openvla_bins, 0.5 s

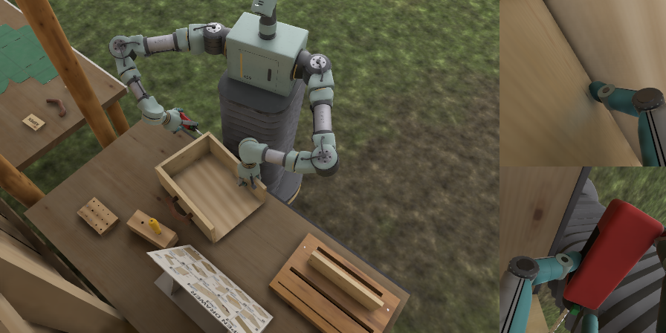R -303 -192 1643, 36 8 93, 60 -79 -16, 77, tips 0 -9 143, 60 41 149, -44 39 151. L -8 64 1520, -3 53 85, -73 57 -38, 8, tips 0 15 145, 5 -9 141, -4 -10 141. Base. Camera 2141, 2 -52 -86

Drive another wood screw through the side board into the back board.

128 129 128 128 128 128 112 128 128 128 128 128 128 128 128 128 128 128 128 128 128 128 84 128 128 128 128 128 128 128 128 128 128 128 128
